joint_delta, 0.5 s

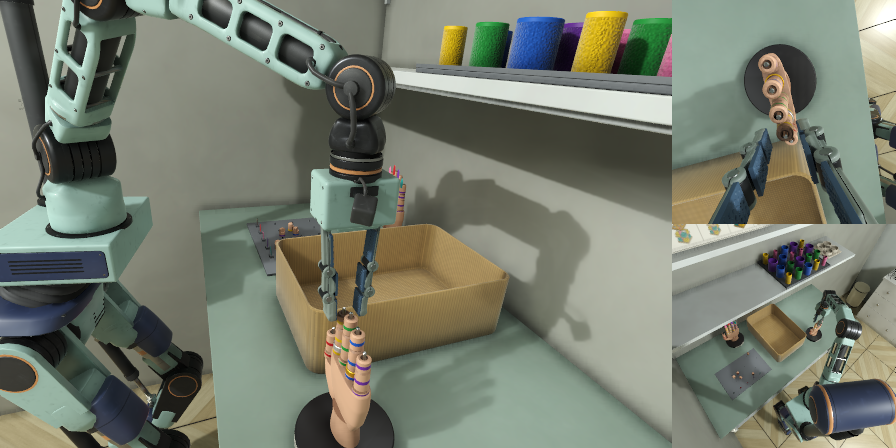R joints 51 38 21 78 -14 67 -129, 485 -352 225, 0 0 -100, -99 -17 0, 32. Torso joints 351. Base. Camera 377 -792 531, 18 90 -39, 98 -17 6

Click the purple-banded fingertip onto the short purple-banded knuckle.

R462407512622523469591500
